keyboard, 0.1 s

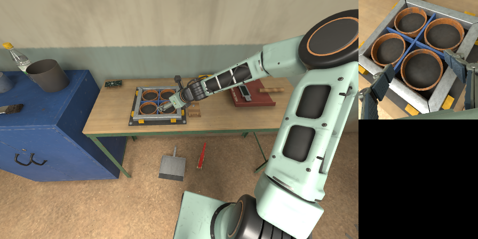R -62 566 553, -49 73 47, 69 -1 73, 105. Base. Camera 1454, 0 79 61, 100 0 0

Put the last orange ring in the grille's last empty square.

> d9 r16 s8
